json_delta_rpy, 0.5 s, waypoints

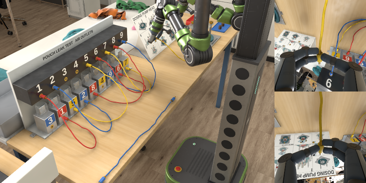R 396 -226 250, 29 9 -95, -7 99 7, 5, tips 0 -10 125, 12 12 130, -12 12 131. L 398 27 251, 30 -39 -87, 8 92 -38, 4, tips 0 9 125, 12 -11 131, -12 -13 131. Base. Camera -337 1345 971, 45 -68 -58, -85 -53 -2

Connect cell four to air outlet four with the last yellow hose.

{"right": {"position": {"x": 5.3, "y": 2.8, "z": 1.9}, "rotation": {"roll": 0.1, "pitch": 0.0, "yaw": 1.8}, "grip": 0.00, "thumb": {"thumb_x": 0.0, "thumb_y": 20.2, "thumb_z": -15.5}, "index": {"index_x": 0.0, "index_y": -19.6, "index_z": -13.1}, "middle": {"middle_x": 0.0, "middle_y": -21.1, "middle_z": -15.1}}, "left": {"position": {"x": 5.6, "y": -6.5, "z": 1.3}, "rotation": {"roll": -0.2, "pitch": 0.5, "yaw": -1.8}, "grip": 0.00, "thumb": {"thumb_x": 0.0, "thumb_y": -14.1, "thumb_z": -9.1}, "index": {"index_x": 0.0, "index_y": 14.0, "index_z": -9.1}, "middle": {"middle_x": 0.0, "middle_y": 15.9, "middle_z": -10.0}}}
